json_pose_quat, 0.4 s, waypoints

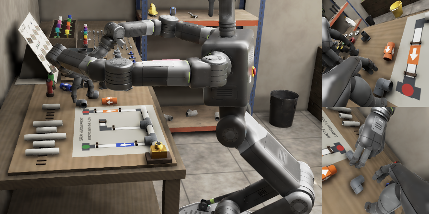R 588 30 949, 0 0 -100, 68 74 0, 56, tips 15 11 125, 24 82 125, 6 83 126, -10 40 66, -22 39 59. L 582 166 914, 0 0 -100, 32 95 0, 69, tips 15 -5 124, 24 -89 126, 6 -89 125, -10 -40 66, -21 -39 60. Base. Camera -189 1686 1571, 25 -89 -38, -96 -28 2
{"right": {"position": [0.588, 0.030, 0.949], "rotation": [0.000, 0.363, 0.932, 0.002], "gripper": 0.056, "thumb": [0.015, 0.011, 0.125], "index": [0.024, 0.082, 0.125], "middle": [0.006, 0.083, 0.126], "ring": [-0.010, 0.040, 0.066], "little": [-0.022, 0.039, 0.059]}, "left": {"position": [0.582, 0.166, 0.914], "rotation": [0.000, -0.160, -0.987, -0.002], "gripper": 0.069, "thumb": [0.015, -0.005, 0.124], "index": [0.024, -0.089, 0.126], "middle": [0.006, -0.089, 0.125], "ring": [-0.010, -0.040, 0.066], "little": [-0.021, -0.039, 0.060]}, "base": [0.000, 0.000, 0.000]}

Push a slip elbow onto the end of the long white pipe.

{"right": {"position": [0.581, 0.027, 0.952], "rotation": [0.000, 0.366, 0.931, 0.002], "middle": [0.006, 0.082, 0.126], "little": [-0.021, 0.039, 0.059]}, "left": {"position": [0.583, 0.166, 0.906], "rotation": [-0.003, -0.165, -0.986, 0.001], "gripper": 0.047, "thumb": [0.015, -0.019, 0.124], "index": [0.024, -0.078, 0.126], "middle": [0.006, -0.076, 0.125]}}
